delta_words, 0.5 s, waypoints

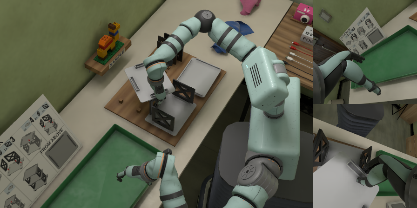R 16 1297 960, -21 87 45, 35 50 -79, 15, tips 13 24 104, 17 51 106, 3 52 105. L -59 1234 550, 0 100 0, 98 0 -21, 81, tips 13 10 103, 18 -89 104, 3 -90 105. Base. Camera 1478, 1 82 58, 100 -1 0

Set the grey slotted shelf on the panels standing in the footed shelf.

R right 4 down 2 near 30 tipaway 1 cw 22 close 14t502520493i500486495m500496498 L right 0 tipaway 0 B500500500
